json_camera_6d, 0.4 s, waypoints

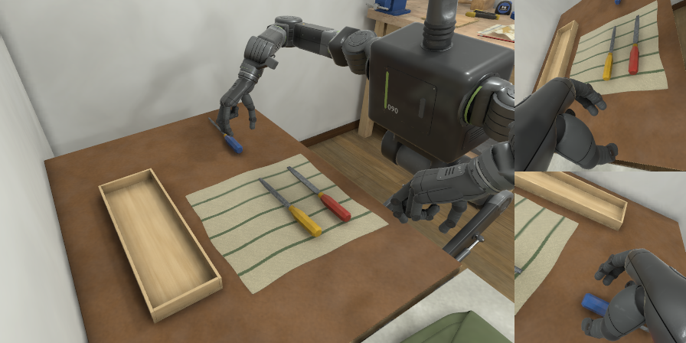R -48 -125 1057, 16 91 37, -88 30 -36, 56, tips 14 11 125, 24 82 125, 6 82 125, -10 40 66, -21 39 60. L 297 85 650, 2 79 61, 86 29 -41, 50, tips 15 -14 124, 24 -79 125, 6 -79 126, -10 -40 66, -21 -39 60. Base. Camera 619, -3 -80 -60
{"right": {"position": [-0.048, -0.125, 1.057], "rotation": [0.444, 0.267, -0.855, -0.881, 0.304, -0.362], "gripper": 0.056, "thumb": [0.014, 0.011, 0.125], "index": [0.024, 0.082, 0.125], "middle": [0.006, 0.082, 0.125], "ring": [-0.010, 0.040, 0.066], "little": [-0.021, 0.039, 0.060]}, "left": {"position": [0.297, 0.085, 0.650], "rotation": [0.503, -0.534, 0.679, 0.864, 0.288, -0.413], "gripper": 0.050, "thumb": [0.015, -0.014, 0.124], "index": [0.024, -0.079, 0.125], "middle": [0.006, -0.079, 0.126], "ring": [-0.010, -0.040, 0.066], "little": [-0.021, -0.039, 0.060]}, "base": [0.000, 0.000, 0.000]}

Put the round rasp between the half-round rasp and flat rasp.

{"right": {"position": [-0.075, -0.122, 1.101], "rotation": [0.440, 0.278, -0.854, -0.883, 0.304, -0.357], "gripper": 0.056, "thumb": [0.014, 0.010, 0.125], "index": [0.024, 0.082, 0.125], "middle": [0.005, 0.082, 0.125], "ring": [-0.010, 0.040, 0.066], "little": [-0.021, 0.039, 0.060]}, "left": {"position": [0.297, 0.085, 0.651], "rotation": [0.503, -0.534, 0.680, 0.864, 0.288, -0.414], "gripper": 0.050, "thumb": [0.015, -0.014, 0.124], "index": [0.024, -0.080, 0.125], "middle": [0.006, -0.079, 0.126], "ring": [-0.010, -0.040, 0.066], "little": [-0.021, -0.039, 0.060]}, "base": [0.000, 0.000, 0.000]}
